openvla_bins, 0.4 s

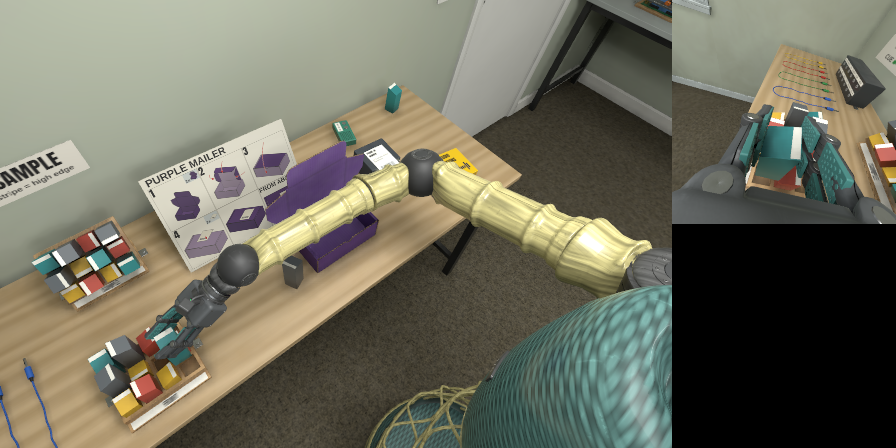R -359 246 833, -70 70 11, -60 -67 43, 39. Base. Camera 1053, 4 -56 -83

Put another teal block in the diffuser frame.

127 139 137 128 127 126 67 128 128 128
